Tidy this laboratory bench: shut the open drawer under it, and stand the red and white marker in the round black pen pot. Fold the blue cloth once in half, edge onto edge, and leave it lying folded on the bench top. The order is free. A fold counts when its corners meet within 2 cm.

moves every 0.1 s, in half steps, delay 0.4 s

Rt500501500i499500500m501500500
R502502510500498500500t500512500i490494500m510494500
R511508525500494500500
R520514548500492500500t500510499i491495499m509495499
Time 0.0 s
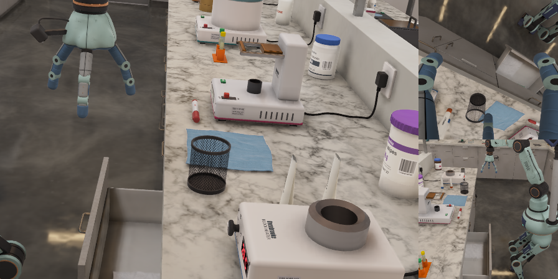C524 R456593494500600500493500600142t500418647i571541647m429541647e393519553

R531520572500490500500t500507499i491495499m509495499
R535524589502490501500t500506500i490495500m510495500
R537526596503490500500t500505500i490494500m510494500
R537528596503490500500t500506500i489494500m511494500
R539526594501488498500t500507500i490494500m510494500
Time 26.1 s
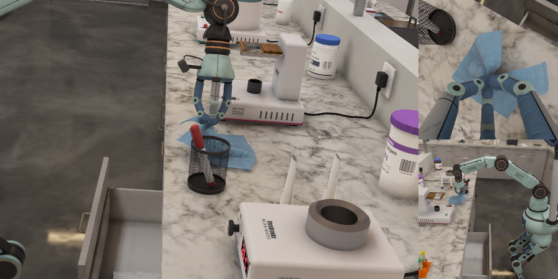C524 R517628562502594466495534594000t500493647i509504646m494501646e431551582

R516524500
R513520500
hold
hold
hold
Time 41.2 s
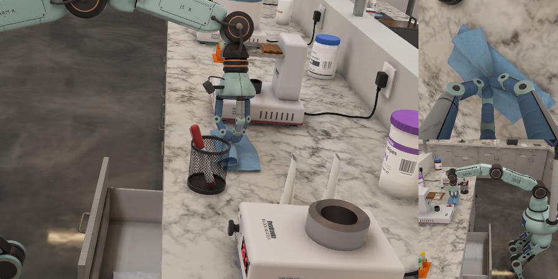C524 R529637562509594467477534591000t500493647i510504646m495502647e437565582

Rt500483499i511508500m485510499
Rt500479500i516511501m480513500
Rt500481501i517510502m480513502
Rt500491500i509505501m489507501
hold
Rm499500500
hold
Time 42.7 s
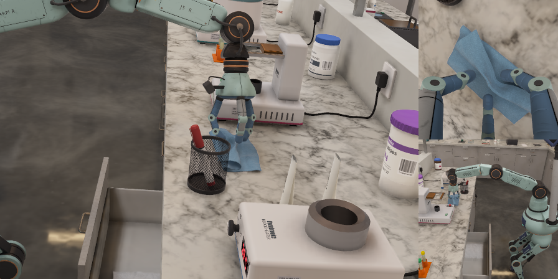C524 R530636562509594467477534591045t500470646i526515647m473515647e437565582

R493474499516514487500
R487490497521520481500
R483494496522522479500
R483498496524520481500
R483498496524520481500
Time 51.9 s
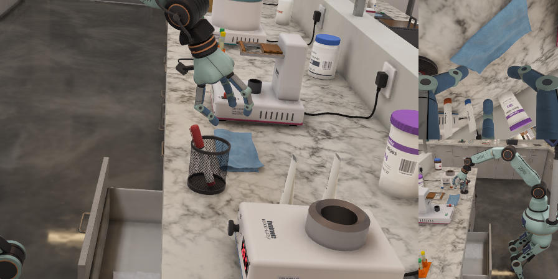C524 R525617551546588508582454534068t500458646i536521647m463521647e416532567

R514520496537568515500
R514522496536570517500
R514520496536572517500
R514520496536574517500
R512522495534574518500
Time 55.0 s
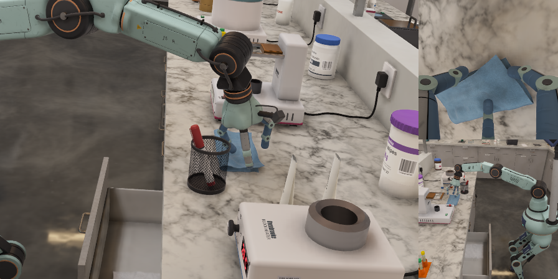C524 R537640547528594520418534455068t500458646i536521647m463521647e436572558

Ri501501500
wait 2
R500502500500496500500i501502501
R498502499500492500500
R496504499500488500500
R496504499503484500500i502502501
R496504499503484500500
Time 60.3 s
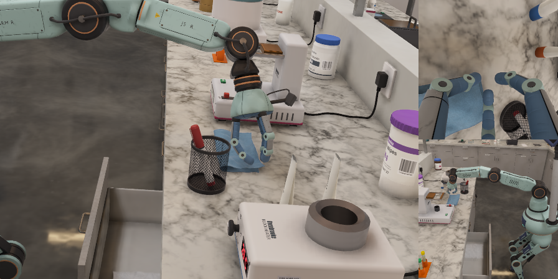C524 R543637538527586456447474419026t500479646i518510646m482510647e440575573

R500520500
R500520500
R500516500
R500514500
R500508500
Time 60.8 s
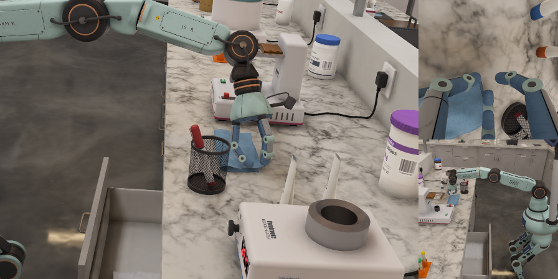C524 R543640538526585455446474420026t500479646i518510646m482511647e440576574

hold
Rt500499501
Rm498500500
Rt500503501i496498500m503497500
R498508499500498503500
R497508500500494503500t500504500m504497500
R497508500500492500500t500500501i499500500m501499500
R496506499500492500500t500507497i490494495m510494495
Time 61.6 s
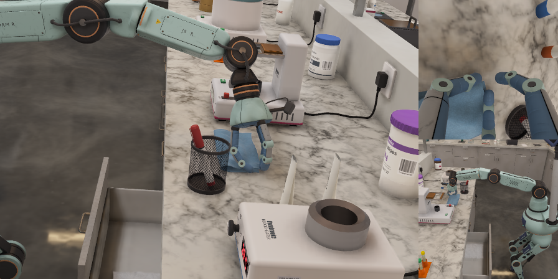C524 R543643539526585455446475420024t500481646i518510646m483511646e440577574

R496506499t500514493i480489488m518488488
Rt500517491i478487485m521487485
R500500500500498500500t500507497i491495495m509495495
Rt500500501i499500501m501500501
R500500500t500498501i501501501m499501501
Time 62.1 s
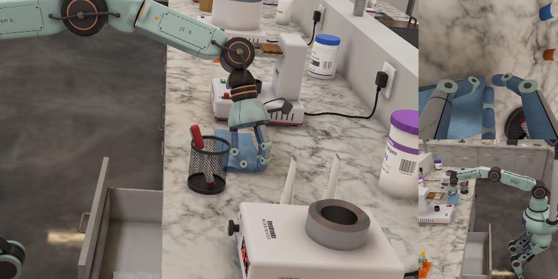C524 R542644539528586457451474417000t500492643i507504642m494504642e439573574

Rt500498501i501501501m499501501
Ri501501501m499501501
R500496500t500496502i504502502m496502502
R500494500t500490502i509505502m491505502
R500490500t500487502i512507502m488507502
R500488500t500490501m490506502
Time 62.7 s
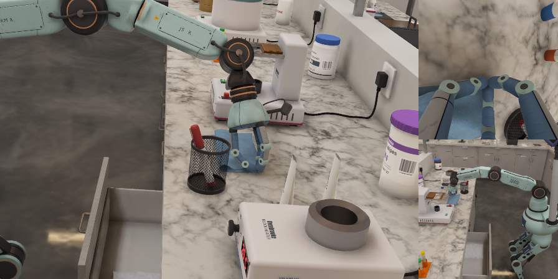C524 R542644539529586457451474416002t500491644i508504644m493504644e439572573

R500480500
R499474502
R486466504t500499500
R472462505
R457464508
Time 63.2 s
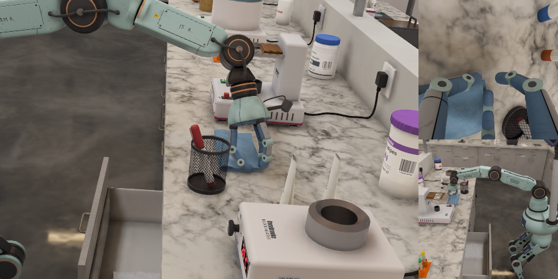C524 R542641539529586457451474416028t500477646i519511646m481511646e439572573

R449476512
R458484510
R475490505
hold
hold
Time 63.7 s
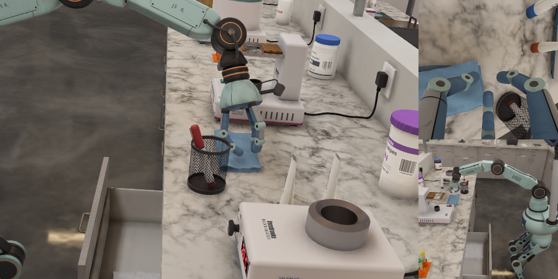C524 R534632541529585457451475416031t500476647i521512646m480512647e432554575

hold
R494496516
R489492535
R483486561
R478482580
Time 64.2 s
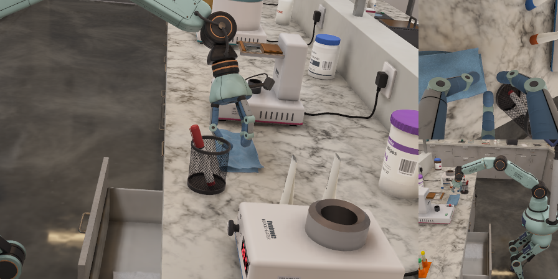C524 R531631541529586457451474416031t500476647i521512646m480512647e430550575

R476478589
R477482585
R483488561
R491492536
R497496516
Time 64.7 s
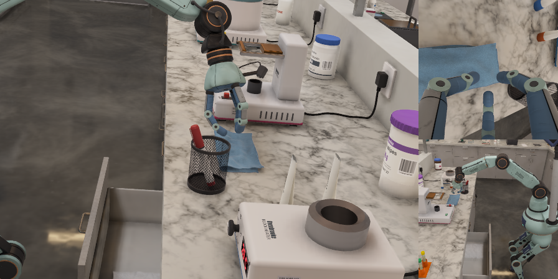C524 R526627559529586457451475416031t500476647i521512646m480512647e426543583

hold
R500502500
hold
hold
hold
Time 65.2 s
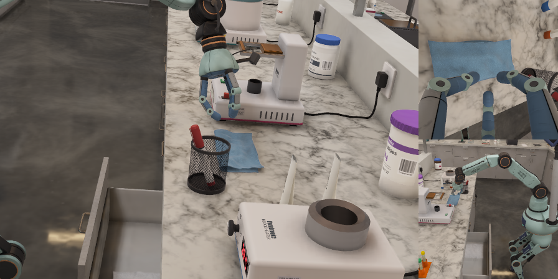C524 R524625568529586457451474416031t500476647i521512646m480512647e424541587

R484488494499498504500t500505500i496498500m505497500
R466474490501496508500
R442458486504490514500t500505500m505497499
R420452483505484519500t500505500i496498500m505497499
R408458489506478521500t500505500i496498500m505497500
R404470496508474522500t500505500i496498500
R411486501509472520500t500505500i496498500m504498500
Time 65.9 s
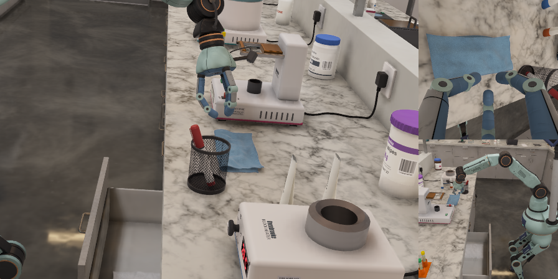C524 R519621567526587458455473415023t500480647i518510646m483510647e419535586

R417500506510470519500t500505500i496498500m505497500
R424514513510468516500t500505500i496498500
R433524518508466515500t500505500i496498500m505497500
R441534521508466512500t500505500i496497500m505497500
R450544523510466510500t500504500i496497500
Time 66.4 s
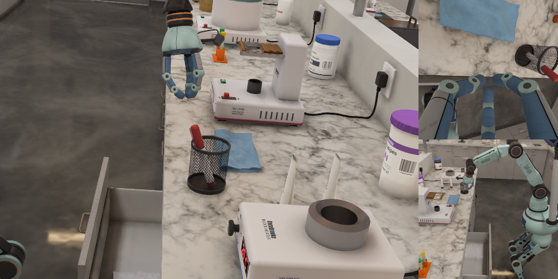C524 R494613565518593469480473406010t500488647i512507646m489506647e401519583

R456552525509466508500i495497500
R460558527509464505500t500504498i497498498m505497497
R464566528507464504500t500506497i495497497m507495496
R469572529507466501500
R472578531506464499500t500506497i494497497m507495496
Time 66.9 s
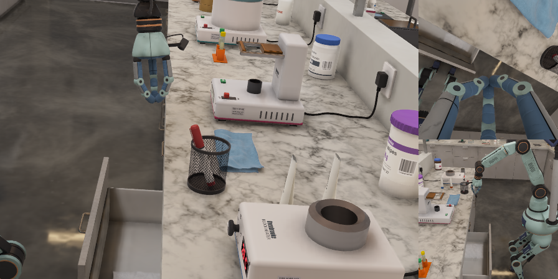C524 R478622571516597482514480403000t500493648i508505647m493504648e394514582

R473580530504464498500
R474584528503464497500
R474588528502464494500
R474592528501464493500m507496496
R473592527499466492500t500505497
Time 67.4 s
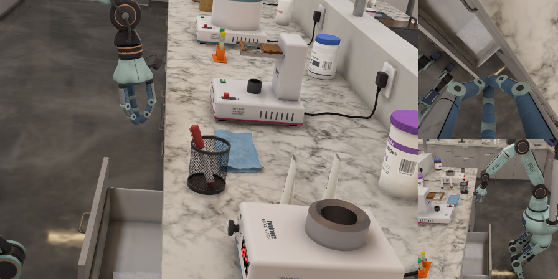C524 R469641579519598493546485412000t500494647i507504647m494504648e398517583

R474580525498470493500
R474574522496472492500m506496496
R472574521495472491500
R467580522492470491500
R461584522492466491500
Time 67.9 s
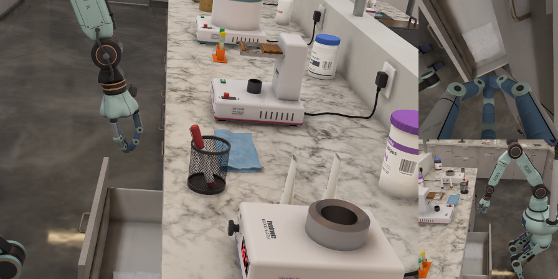C524 R461666587525597501571482432000t500494647i507504647m494504648e411526585

R456584518492466488500
R453580516490468487500
R449578515489468488500t500504497m506497496
R448572516489468488500
R443566512489468488500t500504498m506497497
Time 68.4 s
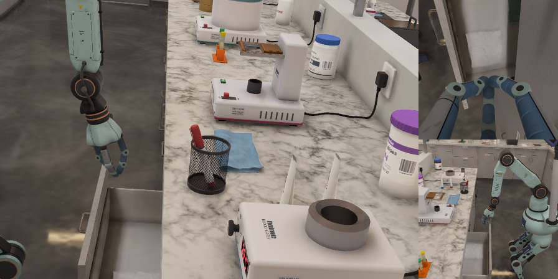C524 R453687593532595503585472456000t500494647i507504647m494504648e425543590

R440560510487468487500
R435556509487468487500
R435550509487468487500
R441540506489472488500
R455534504492478491500
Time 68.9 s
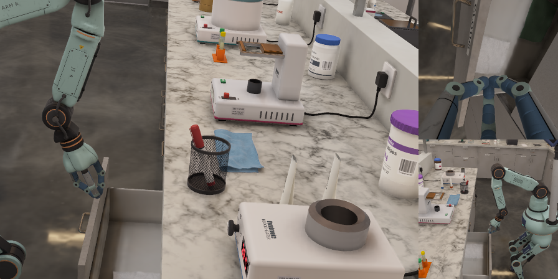C524 R440705596541591504590460483000t500493647i507504647m494504647e435563596

R483530502
R507534501
R520544501
R522548502
R517538501
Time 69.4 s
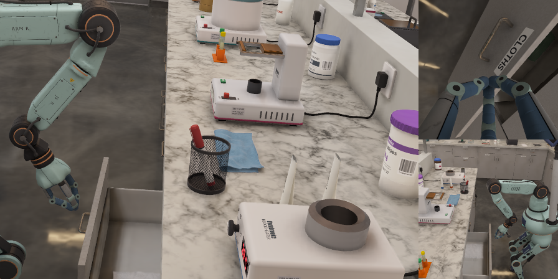C524 R424718598549587507586450513000t500493647i507504647m494504648e440591603

R508524499
hold
R502502501
hold
Rt500504498
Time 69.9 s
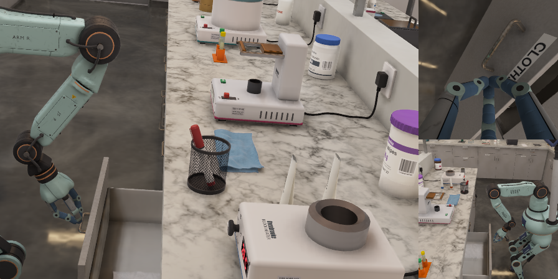C524 R428728599549587507586450513000t500493647i507504647m494504648e440598602

R506498499
R520498501m505497497
R534500502
R546500504
R557500503500500497500
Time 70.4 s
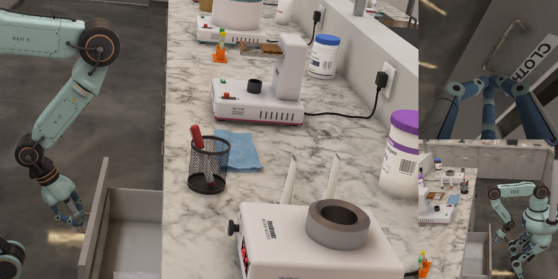C524 R429729599549587507586450513000t500493647i507504647m494504648e440599602

R574500504502500491500t500504497i495497497m505500497
R586500506502500488500
R589498506503500487500
R589498506503498487500
R589500506501498486500t500504498
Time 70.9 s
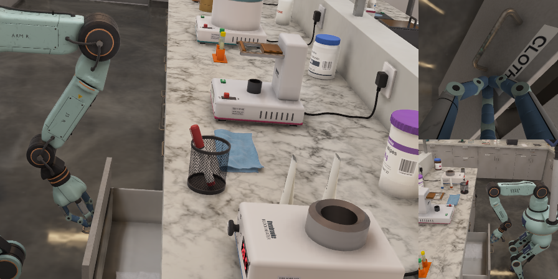C524 R440729599551586507585449513000t500492647i507504647m494503647e441594599

R589500506501500486500m505501498
R589500506500500487500
R586498506502500488500t500504498
R579498505502500488500
R569498505502500491500
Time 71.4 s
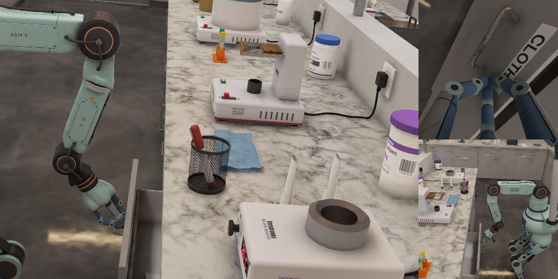C524 R463729601560579509578439512000t500492647i507503646m494502646e441594596

R553500505501500496500m504501499
R540500502t500503498
R530500501m504501498
R522500502t500503498
R510500500
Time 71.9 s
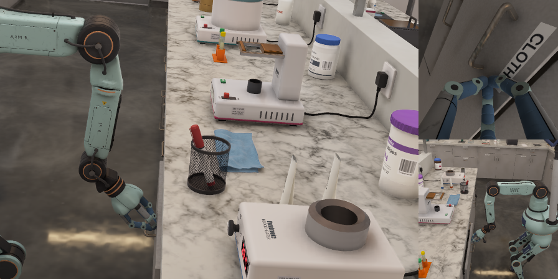C524 R484729603567573510573432511000t500492647i507503646m494502646e442596595

Rm504502499
hold
hold
R493496499t500502499i497500499m502504500
R477490499t500489500i507506500m491510502
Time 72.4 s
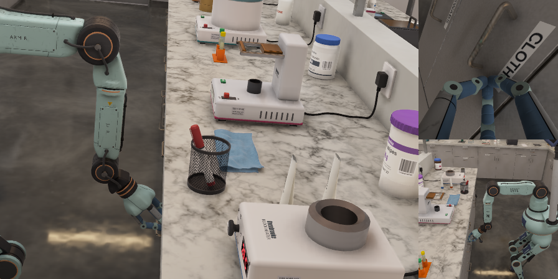C524 R489729603567573510573432511000t500491646i507502646m494502645e442596595

R449480496t500473501i520513501m477517502
R429472495t500469500i525515500m472517500
R421472495m479511499
R429474495t500492499m489505499
R449482496i505503500m496501500
R470490499t500501500m499499500
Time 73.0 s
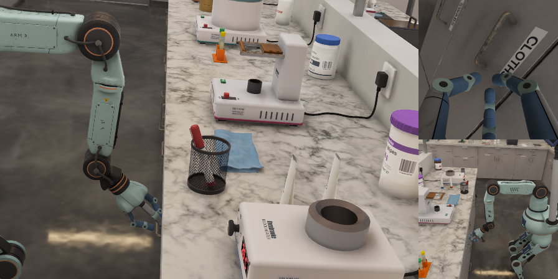C524 R479725602567573510572432511043t500467647i523513647m476517648e442591595

R487496500
hold
Rt500501500m501499500
hold
hold
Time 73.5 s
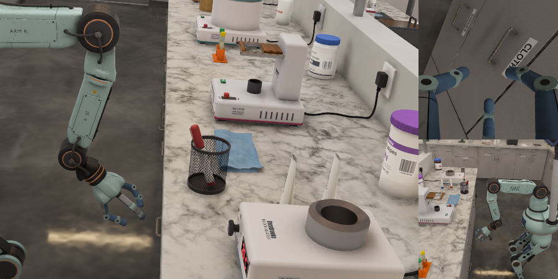C524 R468720601567573510572432511063t500460646i533519647m465521647e441588596

Rt500501501m501499500
hold
Rt500501500
hold
hold
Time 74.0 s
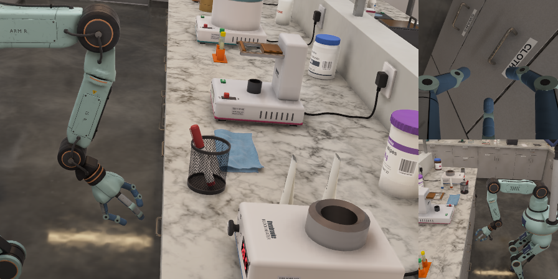C524 R468720601567573510572432511062t500461646i533519647m466520647e441588596

hold
hold
hold
hold
hold
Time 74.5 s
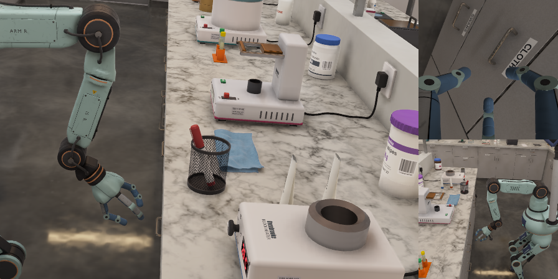C524 R468720601567573510572432511061t500462647i533519647m467520647e441588596

done
